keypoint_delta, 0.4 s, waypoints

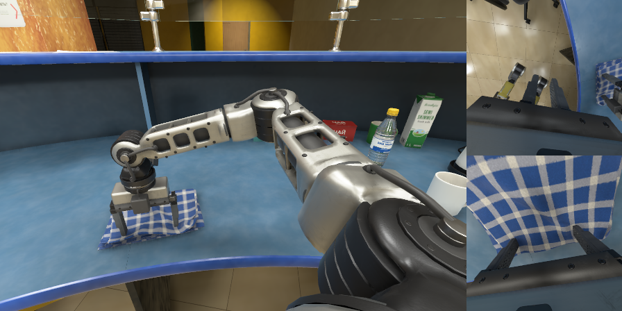R -203 387 378, -1 100 1, 97 1 25, 109. L -335 219 112, 0 100 0, 27 0 96, 24. Camera 408, 0 46 89, 100 0 0

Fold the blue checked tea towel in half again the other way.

R493484526502501500502500500 L500501500
